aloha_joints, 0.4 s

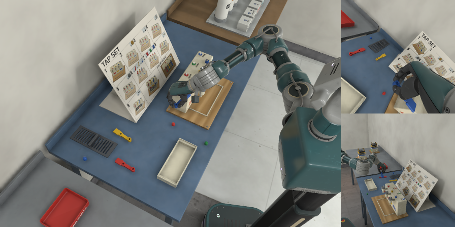R joints 63 82 -76 127 45 -65 68, 466 -295 1030, 0 1 -100, 98 -21 0, 8, tips 15 35 124, 23 58 125, 6 58 125, -10 43 56, -22 42 51. Torso joints 799. Base. Camera 469 510 2042, 1 -60 -80, -99 -11 7
[1.098, 1.424, -1.319, 2.217, 0.794, -1.128, 1.181, 0.09, 0.015, 0.035, 0.124, 0.023, 0.058, 0.125, 0.006, 0.058, 0.125, -0.010, 0.043, 0.056, -0.022, 0.042, 0.051, 0.799, 0.000, 0.000, 0.000]

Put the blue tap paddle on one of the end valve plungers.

[1.077, 1.586, -1.283, 2.216, 0.806, -1.259, 1.432, 0.00, 0.016, 0.051, 0.118, 0.022, 0.049, 0.122, 0.006, 0.051, 0.122, -0.011, 0.043, 0.056, -0.022, 0.041, 0.051, 0.799, 0.000, 0.000, 0.000]
